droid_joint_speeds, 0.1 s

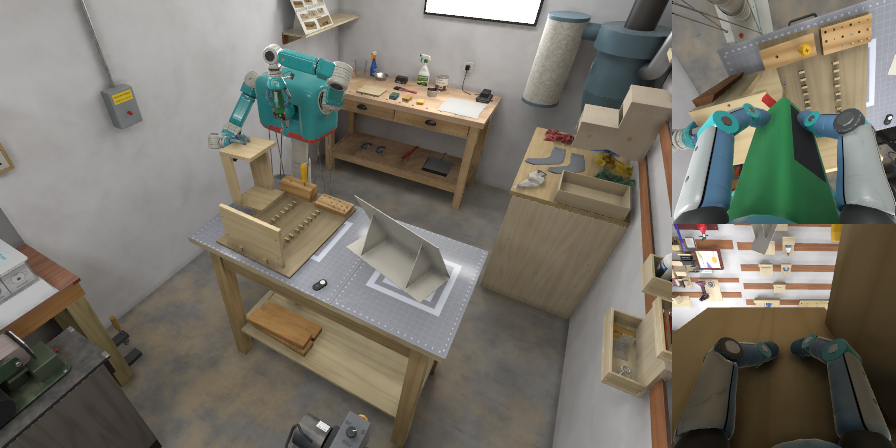R joints 38 10 -24 85 114 -60 -115, 444 62 1254, -13 98 15, -70 -20 69, 21, tips 0 -16 120, 17 0 122, 0 19 123, -19 0 122. L joints 126 67 -82 103 130 -104 11, 348 210 1457, 1 5 -100, -57 82 4, 35, tips 0 25 122, 25 0 122, 0 -24 121, -23 0 121. Torso joints 650. Base. Camera 1525 1389 2123, -62 -46 -63, -59 81 0

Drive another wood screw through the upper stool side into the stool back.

[0.01, 0.00, 0.00, 0.02, -0.01, 0.01, 0.02, 0.95, 0.000, 0.000, 0.000, 0.000, 0.000, 0.000, 0.000, 0.000, 0.000, 0.000, 0.000, 0.000, 0.18, -0.74, -0.07, -0.66, 0.07, 0.03, 0.11, 0.84, 0.000, 0.000, 0.000, 0.000, 0.000, -0.010, 0.000, 0.000, 0.000, 0.000, 0.000, -0.010, -0.007, 0.000, 0.000, 0.00]
